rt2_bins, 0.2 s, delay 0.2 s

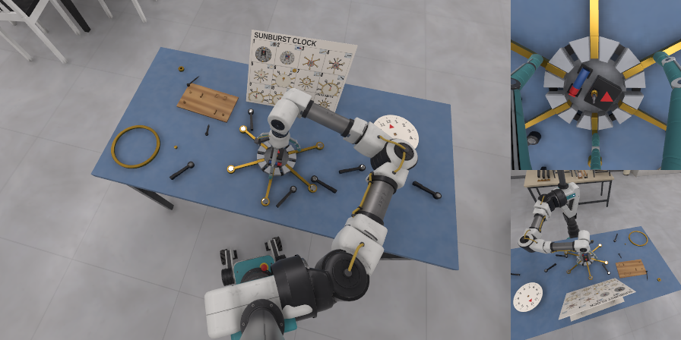R 523 -191 841, -1 0 -100, 89 -45 -1, 175, tips 0 -101 198, 93 53 196, -92 53 197. Base. Camera 133 -16 1755, 35 -8 -93, -22 -98 0

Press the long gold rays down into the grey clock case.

0 129 128 140 128 128 128 2 128 130 128 125 126 129 130 126 129 128 128 128
